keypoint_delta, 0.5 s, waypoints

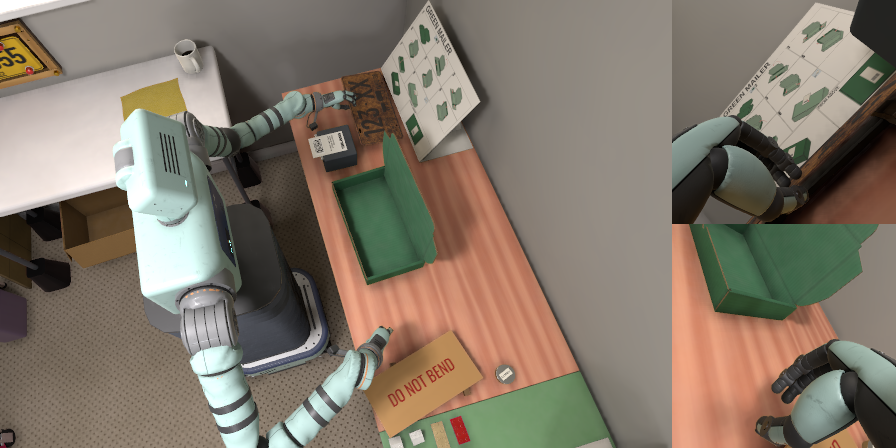R 46 1237 182, 1 100 2, 63 -2 77, 24, tips 13 21 104, 18 58 105, 3 58 105. L -11 1309 1008, 67 72 19, -69 70 -19, 7, tips 13 -27 104, 18 -45 105, 3 -47 105. Base. Camera 2202, -5 92 39, 100 5 0

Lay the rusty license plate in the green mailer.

R499500500504499503498500496t500500500i500500500m500500500 L516445504505494502496503499t500488496i500507498m500505499
